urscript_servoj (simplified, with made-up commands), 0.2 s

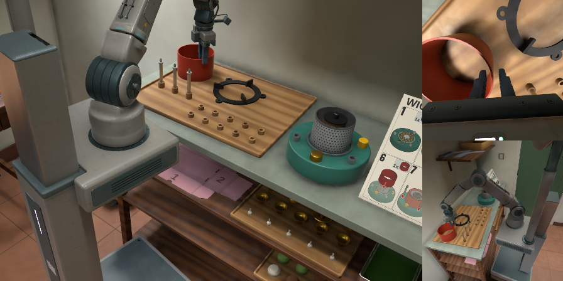R joints -22 41 -1 91 1 47 42, 585 209 104, 0 1 -100, -37 -93 -1, 22. Torso joints 586. Base. Camera -450 -823 786, 59 55 -59, 71 -71 4
servoj([-0.3885, 0.7233, -0.0173, 1.5881, 0.0236, 0.8257, 0.7343])
rq_move(205)
set_torso([0.586])
set_base([0.000, 0.000, 0.0000])

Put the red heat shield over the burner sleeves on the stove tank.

rq_move(255)
set_base([0.000, 0.000, -0.0001])
